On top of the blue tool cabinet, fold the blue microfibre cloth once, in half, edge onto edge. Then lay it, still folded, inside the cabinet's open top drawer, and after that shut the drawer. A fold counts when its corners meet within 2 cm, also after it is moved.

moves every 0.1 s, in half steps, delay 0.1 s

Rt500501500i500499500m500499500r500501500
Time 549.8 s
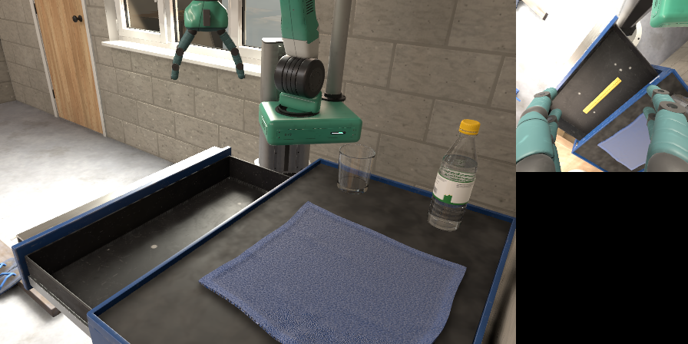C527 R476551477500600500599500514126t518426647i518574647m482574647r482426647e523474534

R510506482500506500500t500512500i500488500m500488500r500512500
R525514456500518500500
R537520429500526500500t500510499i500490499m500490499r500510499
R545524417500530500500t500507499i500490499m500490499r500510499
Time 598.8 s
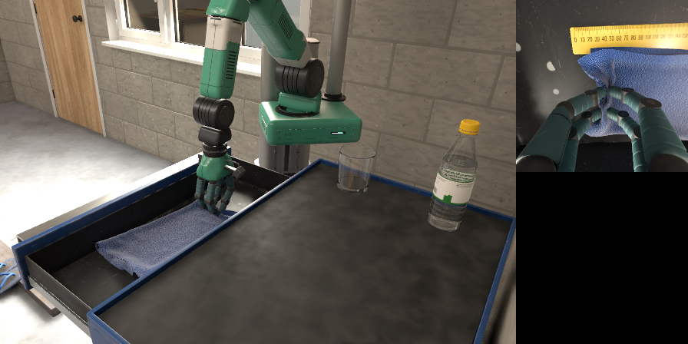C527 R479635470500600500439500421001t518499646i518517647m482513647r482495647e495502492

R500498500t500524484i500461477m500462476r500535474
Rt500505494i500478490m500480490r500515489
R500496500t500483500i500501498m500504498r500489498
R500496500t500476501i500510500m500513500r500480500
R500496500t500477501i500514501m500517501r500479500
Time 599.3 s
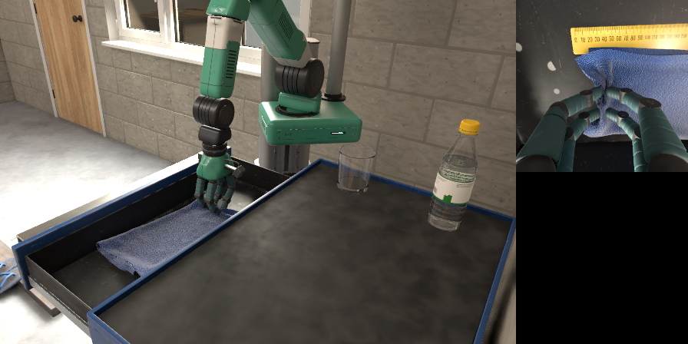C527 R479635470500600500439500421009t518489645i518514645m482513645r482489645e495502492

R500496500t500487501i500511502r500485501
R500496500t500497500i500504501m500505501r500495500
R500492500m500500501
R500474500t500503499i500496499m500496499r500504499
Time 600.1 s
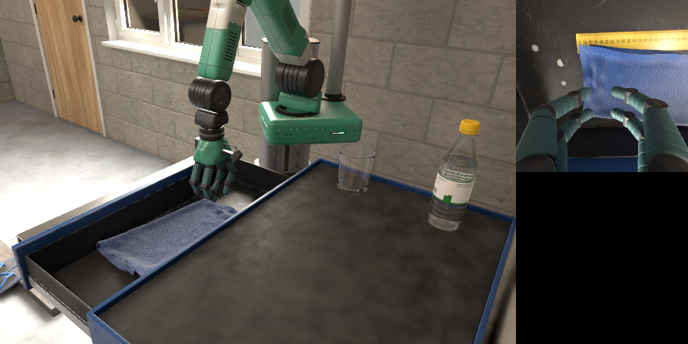C527 R477623469502600498439500421030t518476646i518523646m482522646r482477646e498495498

R427422477480500475500
R420428473478500470500m500501500
R423432473478500470500
R435444478481500476500
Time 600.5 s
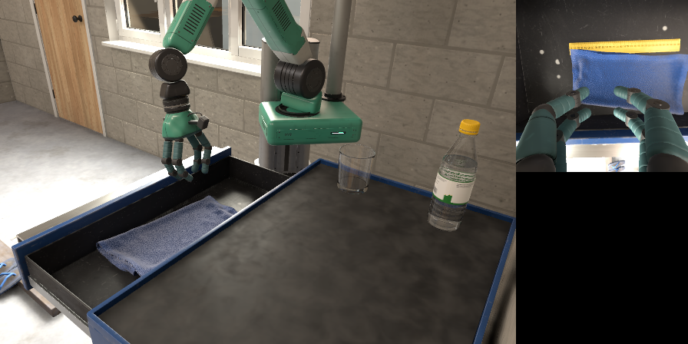C527 R463607464521597484439500421035t518474646i518525647m482526647r482474646e492492509

R451458484486500483500
R474476491492500491500
R490492496
R500500500
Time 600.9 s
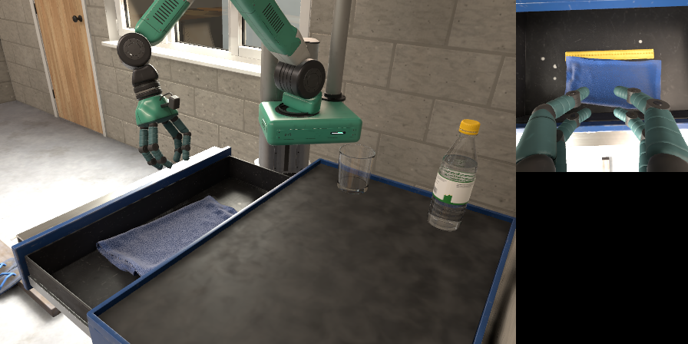C527 R455599461531592476439500421035t518474646i518525647m482526647r482474646e485496512

hold
hold
R523518507506502508500t500498500i500503500m500502500r500498500
R549534513514504517500
R569546518522506524500t500498500i500502500r500498500
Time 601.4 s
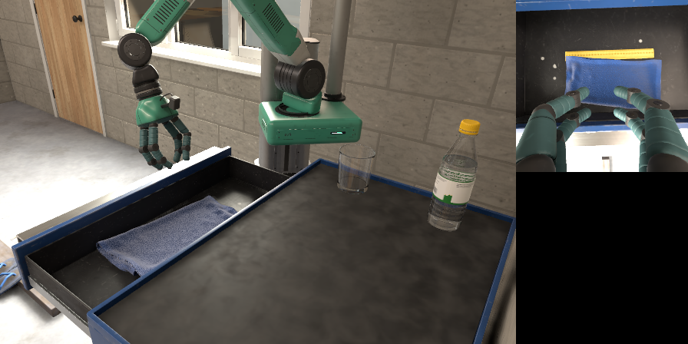C527 R456600461529593477439500421036t518474646i518526647m482526647r482474646e486495511

R571548519522506527500
R571550519523506528500
R570552520522506527500
R562558520517504520500
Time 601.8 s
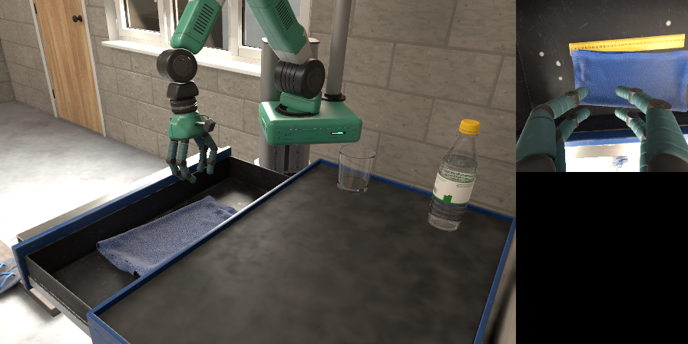C527 R470610466511599491435500424040t518472646i518528647m482528647r482472647e497491507

R550568519509502513500
R535574517505502507500
R528574516
R518564510
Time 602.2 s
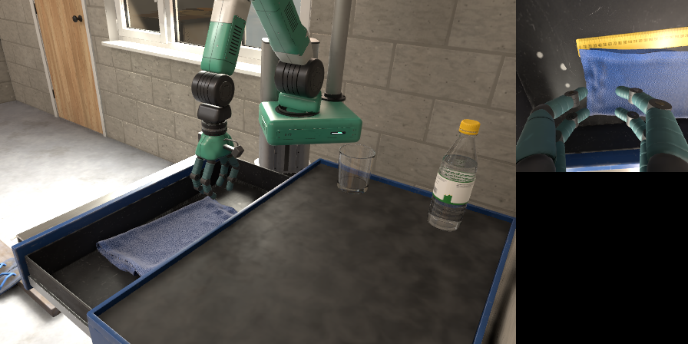C527 R480624469500600499434500425040t518472646i518528647m482528647r482472647e500494499

R509554508
R503544503
R502538501
R500522500
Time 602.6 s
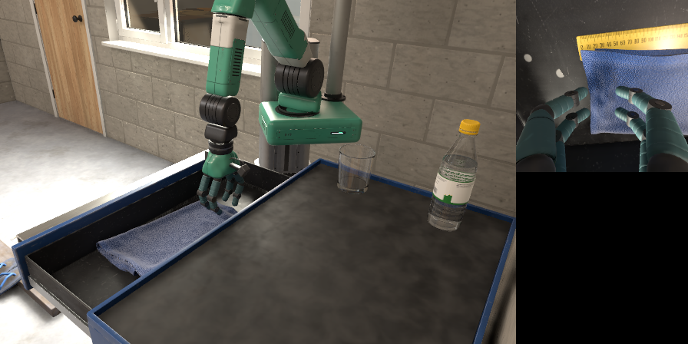C527 R483635471500600500434500425040t518472646i518528647m482528647r482472647e497501492

R500510500
R502504501
hold
Rm500501501
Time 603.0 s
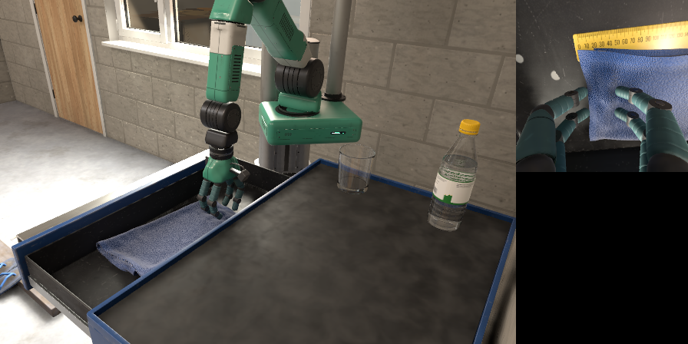C527 R483638471499600499434499425039t518472646i518527646m482527646r482472647e496503490

Rt500505500i500496501m500496501r500505500
hold
Rt500505500i500496500m500495500r500505500
Rt500505500i500495500m500495500r500505500
Rt500505500i500495500m500495500r500505500
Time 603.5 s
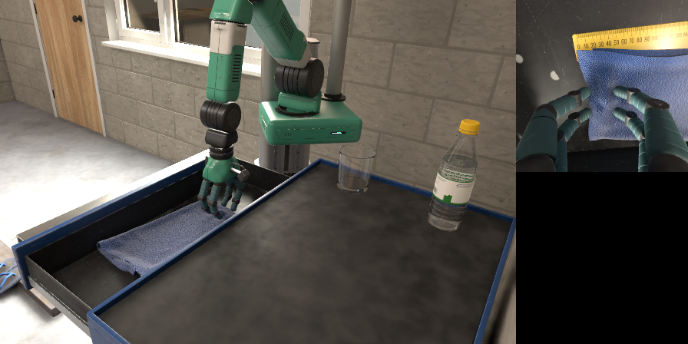C527 R483638471499600499434499425032t518477646i518525647m482525647r482477647e496503490

Rt500505500i500495500m500495500r500505500
Rt500505500i500495500m500495500r500505500
Rt500505500i500495500m500495500r500505500
Rt500505500i500495500r500505500
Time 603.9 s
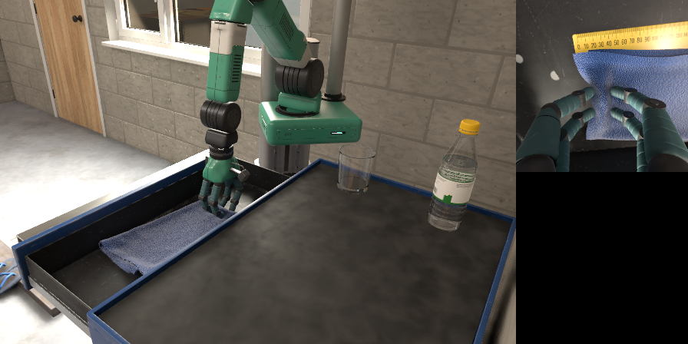C527 R483638471499600499434499425021t518483647i518520646m482520646r482482647e496503490

Rt500505500i500496500m500501500r500505500
Rt500505500i500496500r500505500
Rt500505500i500496500r500506500
Rt500505500i500495500r500506500
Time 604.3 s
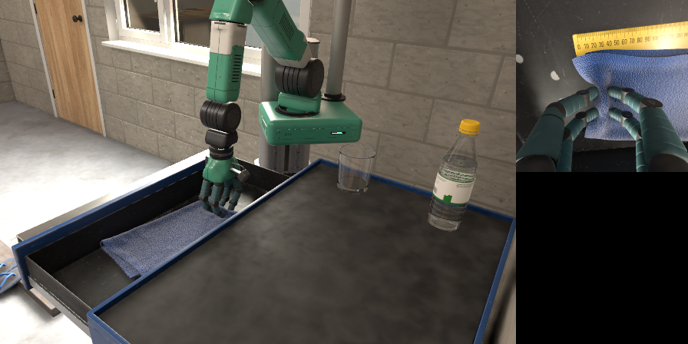C527 R483638471499600499434499425012t518489647i518517646m482519646r482487647e496503490

Rt500506500i500499500r500506500
Rt500506499r500507499
Rt500507499r500507499
Rt500503499i500499500m500501501r500507499
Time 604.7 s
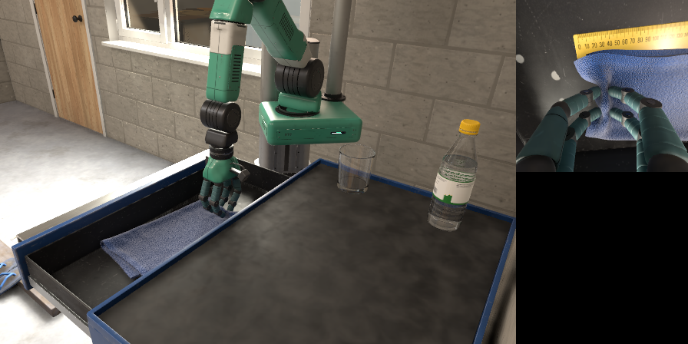C527 R483638471500600499434499425009t518492648i518518647m482520646r482492648e496503490

Rt500507497i500491498m500493499r500509496
Rt500519490i500474489m500476491r500525485
Rt500528482i500461478m500463480r500537473
Rt501530479i500458473m500460476r500538469
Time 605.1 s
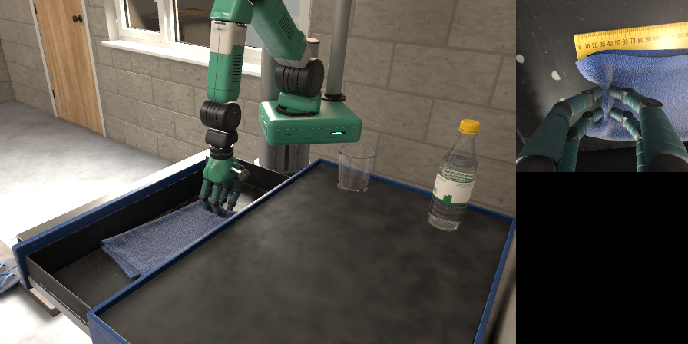C527 R483638471500600499434499425005t518495647i518517647m482519646r482497646e496503490

Rt501529480i500459474m500461477r500538470
R495492496i500459475
R491468487500496500500r500537471
R483444477497494503500
R478424470496494505500
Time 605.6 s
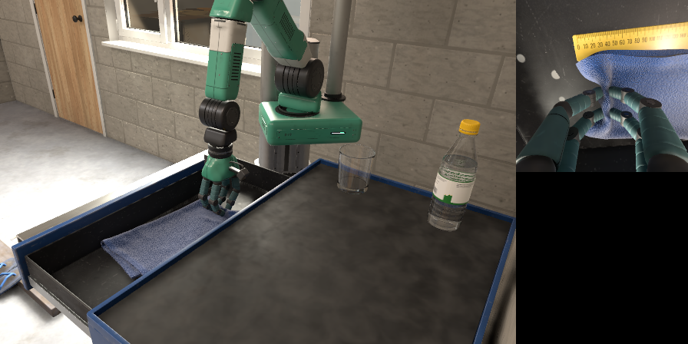C527 R482636470500600500434499425003t518496646i518516646m482517645r482498646e497501492

R475416468495494503500
R473416466495494503500
R472418462493494505500
R469422460495496506500
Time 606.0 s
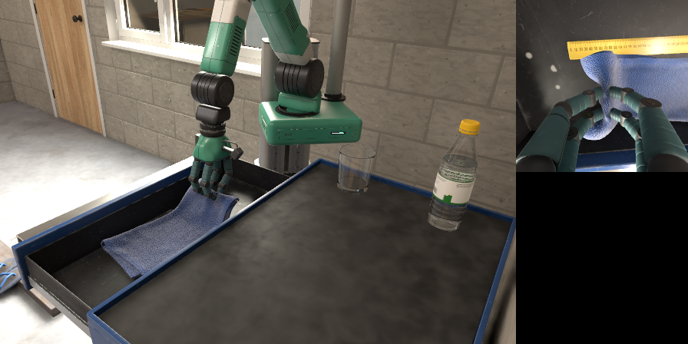C527 R478621464497600496437495422003t518496646i518516646m482517645r482498646e502493500

R467426456495498506500
R465428454493500505500
R467428453493500505500
R464426453493500505500
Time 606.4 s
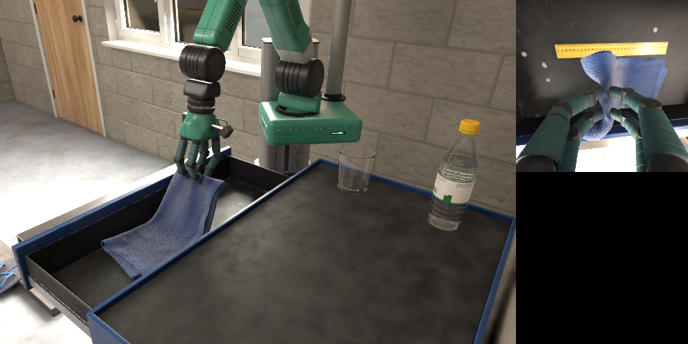C527 R470604455493599491439489421003t518497646i518516646m482517645r482498646e505488505

R464428453493500505500
R464428453493500505500
R465428451493500505500
R464430450492500506500
